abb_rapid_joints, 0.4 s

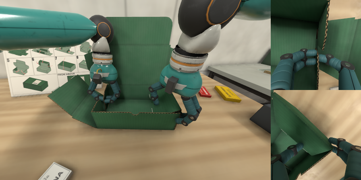R joints 85 49 -86 117 71 -75 -136, 397 -99 65, 14 0 -99, -71 -70 -10, 64, tips 0 -41 139, 12 39 140, -12 41 140. L joints 71 34 -61 82 73 -97 -31, 468 115 39, -14 8 -99, -2 100 8, 0, tips 0 10 128, 12 -5 130, -12 -6 128. Torso joints 476. Base. Head 0 33. Camera 195 0 270, 84 0 -54, 0 -100 0
T_ROB_R: MoveAbsJ [85.4,49.3,-86.3,116.9,70.5,-74.6,-135.6], vmax, fine, tool0;
T_ROB_R: g_MoveTo 64.1;
T_ROB_R: Set_thumb [0.0,-41.0,139.0];
T_ROB_R: Set_index [11.5,39.5,139.9];
T_ROB_R: Set_middle [-11.5,40.9,139.8];
T_ROB_L: MoveAbsJ [70.7,34.5,-61.0,81.7,72.9,-97.2,-30.8], vmax, fine, tool0;
T_ROB_L: g_MoveTo 0.0;
T_ROB_L: Set_thumb [0.0,9.7,128.1];
T_ROB_L: Set_index [11.5,-5.3,130.3];
T_ROB_L: Set_middle [-11.5,-5.5,128.4];
Set_torso [476.4];
Set_base [0.0,0.0,0.0];
Set_head [0.0,33.0];

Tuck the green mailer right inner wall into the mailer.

T_ROB_R: MoveAbsJ [85.5,49.1,-86.2,116.0,70.6,-74.4,-136.0], vmax, fine, tool0;
T_ROB_R: g_MoveTo 61.8;
T_ROB_R: Set_thumb [0.0,-40.8,139.6];
T_ROB_R: Set_index [11.5,38.2,139.6];
T_ROB_R: Set_middle [-11.5,37.9,139.8];
T_ROB_L: MoveAbsJ [70.4,33.9,-61.6,80.1,72.7,-96.9,-31.5], vmax, fine, tool0;
T_ROB_L: Set_thumb [0.0,-8.8,114.9];
T_ROB_L: Set_index [11.5,10.5,119.5];
T_ROB_L: Set_middle [-11.5,10.3,120.7];
Set_torso [475.5];
